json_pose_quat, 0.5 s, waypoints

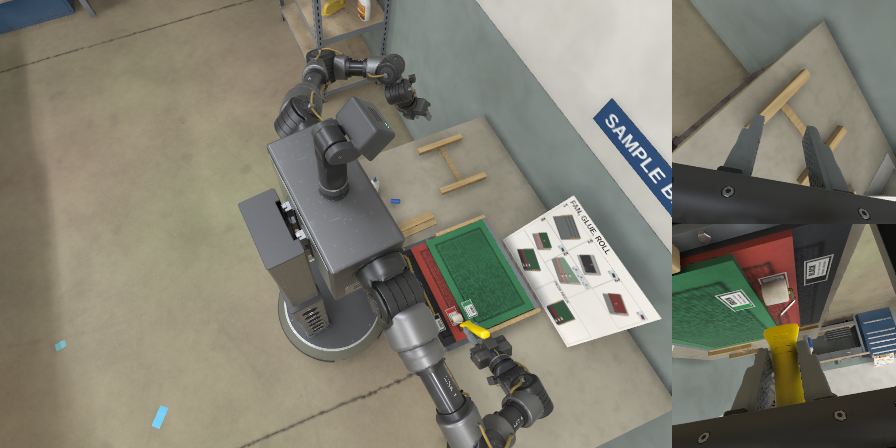R 318 -404 896, 7 82 -57, -100 8 0, 26. L 569 329 966, 56 -10 -82, 45 -80 41, 40. Base. Camera -105 -370 2161, 15 35 -92, 90 -44 -3
{"right": {"position": [0.318, -0.404, 0.896], "rotation": [0.342, -0.600, 0.650, 0.315], "gripper": 0.026}, "left": {"position": [0.569, 0.329, 0.966], "rotation": [0.139, 0.910, 0.288, 0.265], "gripper": 0.040}, "base": [0.000, 0.000, 0.000]}

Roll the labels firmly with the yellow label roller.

{"right": {"position": [0.328, -0.412, 0.914], "rotation": [0.335, -0.603, 0.655, 0.307], "gripper": 0.000}}
